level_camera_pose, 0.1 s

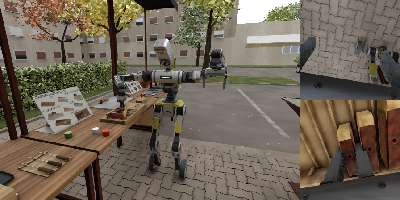R -259 452 1421, 0 100 0, -29 0 -96, 19. L 414 195 1051, 0 100 0, -94 0 35, 110. Base. Camera 518, 0 26 97, 100 1 0
R435613605500600500471500404019 L603549513500600500406500535110 B500500500

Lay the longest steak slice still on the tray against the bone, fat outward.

R435613605500600500471500404018
